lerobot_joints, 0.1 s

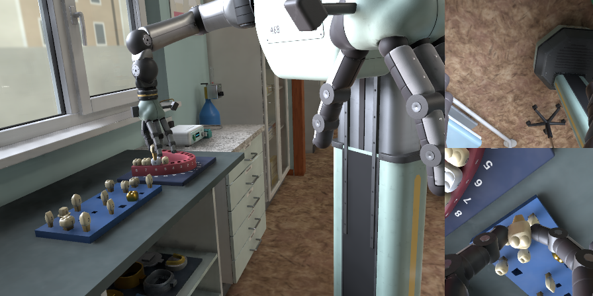R joints 80 94 -96 124 -76 -8 17, 325 -462 136, 1 0 -100, -22 98 0, 17, tips 0 -18 145, 23 79 144, 0 17 146, -23 78 145. L joints 2 129 -9 130 -58 25 -136, 353 433 313, 0 0 -100, 0 -100 0, 126, tips 0 76 145, 23 -74 147, 0 -74 147, -23 -74 147. Torso joints 784. Base. Camera 613 668 403, -41 -88 -24, -90 43 -7
{"right_j1.pos": 80.3, "right_j2.pos": 93.8, "right_j3.pos": -95.6, "right_j4.pos": 123.8, "right_j5.pos": -76.5, "right_j6.pos": -8.1, "right_j7.pos": 16.5, "right_grip.pos": 14, "right_thumb_x.pos": 0.0, "right_thumb_y.pos": -17.6, "right_thumb_z.pos": 145.1, "right_index_x.pos": 23.0, "right_index_y.pos": 79.4, "right_index_z.pos": 144.3, "right_middle_x.pos": 0.0, "right_middle_y.pos": 17.2, "right_middle_z.pos": 146.5, "right_ring_x.pos": -23.0, "right_ring_y.pos": 78.1, "right_ring_z.pos": 144.7, "left_j1.pos": 2.3, "left_j2.pos": 129.2, "left_j3.pos": -9.2, "left_j4.pos": 130.4, "left_j5.pos": -58.4, "left_j6.pos": 25.3, "left_j7.pos": -136.5, "left_grip.pos": 100, "left_thumb_x.pos": 0.0, "left_thumb_y.pos": 75.7, "left_thumb_z.pos": 144.9, "left_index_x.pos": 23.0, "left_index_y.pos": -74.1, "left_index_z.pos": 146.5, "left_middle_x.pos": 0.0, "left_middle_y.pos": -74.1, "left_middle_z.pos": 146.5, "left_ring_x.pos": -23.0, "left_ring_y.pos": -74.1, "left_ring_z.pos": 146.5, "t1.pos": 784.2, "forward.pos": 0.0, "left.pos": 0.0, "turn_left.pos": 0.0}

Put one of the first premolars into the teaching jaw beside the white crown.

{"right_j1.pos": 80.0, "right_j2.pos": 100.8, "right_j3.pos": -96.3, "right_j4.pos": 123.9, "right_j5.pos": -75.2, "right_j6.pos": -7.5, "right_j7.pos": 23.0, "right_grip.pos": 2, "right_thumb_x.pos": 0.0, "right_thumb_y.pos": -9.8, "right_thumb_z.pos": 142.3, "right_index_x.pos": 23.0, "right_index_y.pos": 77.7, "right_index_z.pos": 144.8, "right_middle_x.pos": 0.0, "right_middle_y.pos": 5.0, "right_middle_z.pos": 142.4, "right_ring_x.pos": -23.0, "right_ring_y.pos": 77.7, "right_ring_z.pos": 144.5, "left_j1.pos": 2.4, "left_j2.pos": 129.3, "left_j3.pos": -9.1, "left_j4.pos": 130.3, "left_j5.pos": -58.5, "left_j6.pos": 25.6, "left_j7.pos": -136.5, "left_grip.pos": 100, "left_thumb_x.pos": 0.0, "left_thumb_y.pos": 75.7, "left_thumb_z.pos": 144.9, "left_index_x.pos": 23.0, "left_index_y.pos": -74.1, "left_index_z.pos": 146.5, "left_middle_x.pos": 0.0, "left_middle_y.pos": -74.1, "left_middle_z.pos": 146.5, "left_ring_x.pos": -23.0, "left_ring_y.pos": -74.1, "left_ring_z.pos": 146.5, "t1.pos": 782.3, "forward.pos": 0.0, "left.pos": 0.1, "turn_left.pos": 0.0}
